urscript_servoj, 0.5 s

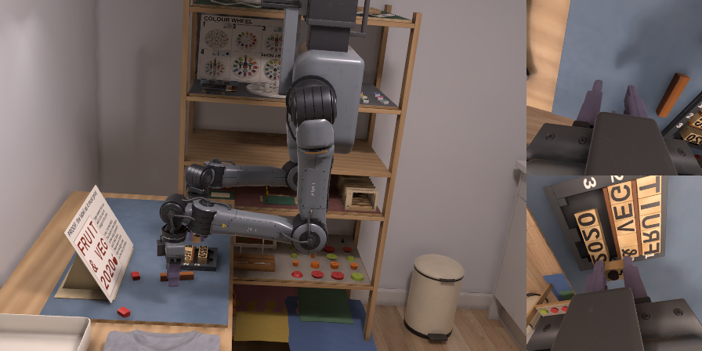R joints -6 -6 -15 102 -46 -101 -33, 348 -65 77, 0 0 -100, 100 4 0, 27. L joints -9 0 -1 109 -4 -100 20, 376 233 87, 0 0 -100, 27 -96 0, 34. Torso joints 640. Base. Camera 158 1669 920, -1 -94 -33, -100 -2 8
servoj([-0.1116, -0.1107, -0.2599, 1.7805, -0.7966, -1.7575, -0.5753]) # right
rq_move(182) # right
servoj([-0.1650, -0.0076, -0.0184, 1.9104, -0.0628, -1.7447, 0.3536]) # left
rq_move(163) # left
set_torso([0.640])
set_base([0.000, 0.000, 0.0000])

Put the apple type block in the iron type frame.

servoj([-0.0550, -0.1079, -0.5299, 1.6918, -0.7321, -1.7438, -0.3775]) # right
rq_move(204) # right
servoj([-0.1657, -0.0085, -0.0183, 1.9108, -0.0628, -1.7441, 0.3533]) # left
